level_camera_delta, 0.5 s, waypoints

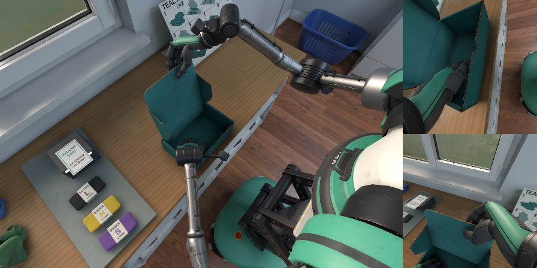R -67 495 475, -31 87 -39, -76 2 65, 12, tips 15 32 124, 21 63 125, 4 54 125, -13 53 122, -28 54 109. L -9 750 256, -1 96 -27, 3 -27 -96, 32, tips 55 -104 74, 27 -144 97, 4 -158 96, -18 -145 97, -40 -123 85. Base. Camera 1545, 3 89 46, 100 -3 0

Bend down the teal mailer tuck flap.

R498502502500500500493t499501500i500494500m500498500r500498500l501499500 L501518489485500497484i500500500m501531527r500500501l500500500 B500500500
